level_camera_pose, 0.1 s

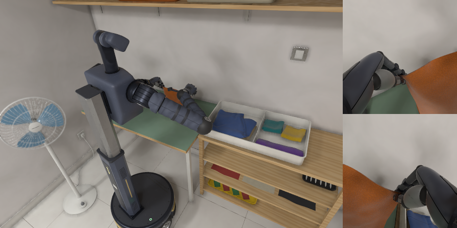R 50 832 1337, 6 84 54, 47 -50 73, 0, tips 15 37 125, 18 50 125, 4 49 127, -13 47 122, -27 49 110. L -146 832 1458, 46 84 28, -46 50 -73, 0, tips 15 -43 126, 25 -53 126, 3 -49 127, -13 -47 122, -28 -49 110. Base. Camera 1880, -6 60 80, 100 9 0
R513708584506584554547450573000t500500500i500500500m500500500r500500500l500500500 L464708615546584528454550427000t500500500i500500500m500500500r500500500l500500500 B500500500

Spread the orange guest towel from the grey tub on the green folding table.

R513708584506584554547450573001t503522491i501487495m501492496r500501500 Lt503475490i495515494m502508496r500499500
